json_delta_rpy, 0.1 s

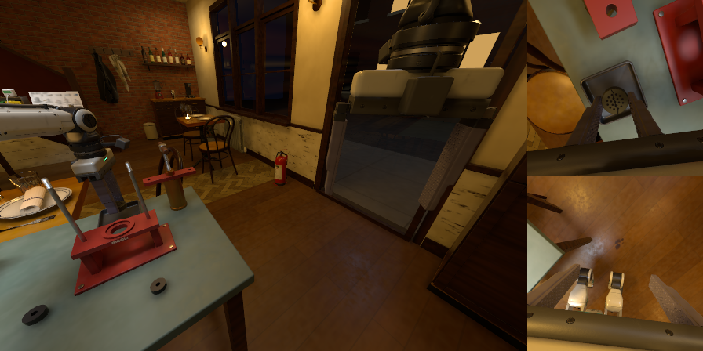R 434 -75 243, 0 0 -100, 0 -100 0, 128. L 455 607 55, 0 0 -100, -78 -63 0, 47. Base. Head 17 27. Camera 158 27 394, 85 26 -46, 29 -96 0

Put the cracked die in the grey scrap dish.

{"left": {"position": {"x": -0.6, "y": 0.5, "z": -8.5}, "grip": 0.29}}
